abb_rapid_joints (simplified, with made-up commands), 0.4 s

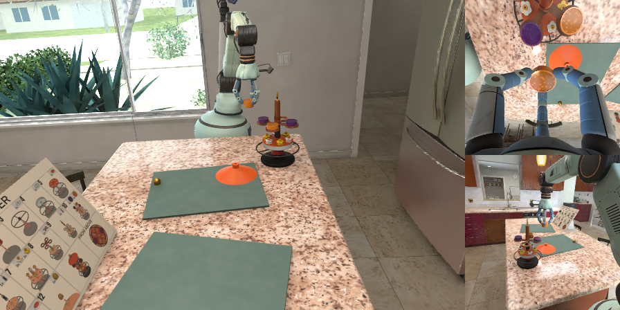R joints 83 26 73 6 80 30, 84 -542 1198, 0 -1 -100, -40 -92 1, 40, tips 0 -27 146, 24 14 146, -25 14 146. Torso joints 302. Base. Camera 71 -1911 1590, -5 91 -42, 100 2 -6
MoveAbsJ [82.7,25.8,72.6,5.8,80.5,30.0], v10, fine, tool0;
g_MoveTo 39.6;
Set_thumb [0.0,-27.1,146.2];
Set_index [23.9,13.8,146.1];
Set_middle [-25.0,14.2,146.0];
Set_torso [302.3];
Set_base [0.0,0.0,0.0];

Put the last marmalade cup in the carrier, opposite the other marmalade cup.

MoveAbsJ [74.7,23.1,66.4,5.9,88.5,36.5], v300, fine, tool0;
g_MoveTo 25.2;
Set_thumb [0.0,-15.4,141.8];
Set_index [8.1,4.8,139.1];
Set_middle [-9.1,5.2,139.4];
Set_base [0.2,0.0,0.0];
